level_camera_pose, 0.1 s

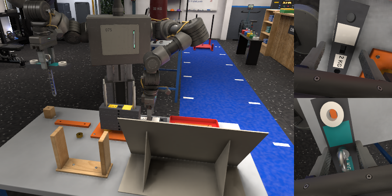R -414 264 857, 0 100 0, -16 0 -99, 50. L 24 554 929, 0 100 0, -16 0 -99, 70. Base. Camera 591, 1 44 90, 100 -1 0
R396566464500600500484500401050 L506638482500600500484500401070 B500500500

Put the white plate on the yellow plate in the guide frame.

R397565465500600500484500401040 L506642482500600500484500401070
